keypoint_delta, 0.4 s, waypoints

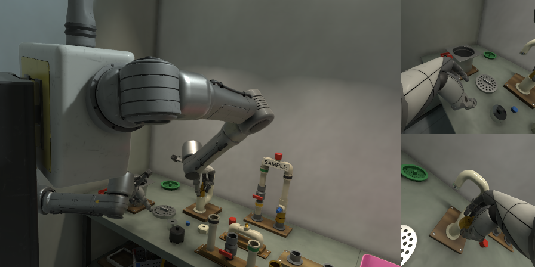R 54 526 1185, 5 100 5, 53 -7 84, 36, tips 14 25 134, 26 77 136, 6 77 136, -11 45 66. L -154 541 1057, 53 77 35, 56 0 -83, 33, tips 13 -17 134, 16 -85 136, 7 -47 80, -11 -44 71. Base. Camera 633, 2 23 97, 100 -9 0

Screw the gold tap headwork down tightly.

R501501499546497499452501502t500500500i500500500m500500500r501498505 L500500500497501503502501496t500499500i500500500m499500500r500500499 B500500500
